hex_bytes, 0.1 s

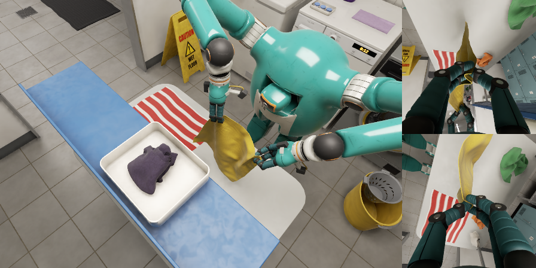R 74 659 500, 6 99 -15, -30 -12 -95, 0, tips 0 -4 144, 12 3 146, -12 3 147. L 205 732 386, -57 78 25, -53 -12 -84, 0, tips 0 5 146, 12 1 146, -12 -5 147. Base. Camera 1809, 2 83 55, 100 -2 0

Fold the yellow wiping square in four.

7FF7DB8267CD84B88BFFF8008008008008008008008008008087F07D1807837825FFF800800800800800800800800800800800800
